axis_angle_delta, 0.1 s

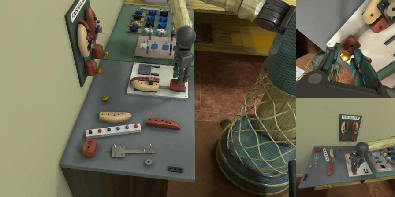R 492 -433 96, 0 0 -100, -45 -89 0, 37. Base. Camera 1350 99 953, -53 -46 -71, -66 75 2

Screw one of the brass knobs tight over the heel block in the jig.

position: 0.0 0.0 0.0; rotation: 0.00 0.00 1.00 25.0
base: 0.0 0.0 0.0
